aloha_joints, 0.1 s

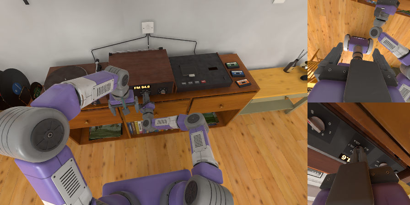R joints 27 99 39 82 -27 -74 78, 664 -55 823, 100 -3 0, 2 68 -73, 8. L joints -27 27 -6 103 -19 59 32, 425 59 1043, 0 0 -100, 0 -100 0, 94. Torso joints 229. Camera 39 -11 1656, 55 -9 -83, -16 -99 0
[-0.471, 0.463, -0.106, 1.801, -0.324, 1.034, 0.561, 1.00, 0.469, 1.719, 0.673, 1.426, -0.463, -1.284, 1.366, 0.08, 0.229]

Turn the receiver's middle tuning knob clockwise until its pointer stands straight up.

[-0.470, 0.465, -0.106, 1.798, -0.324, 1.035, 0.560, 1.00, 0.550, 1.795, 0.791, 1.420, -0.556, -1.227, 1.709, 0.00, 0.229]
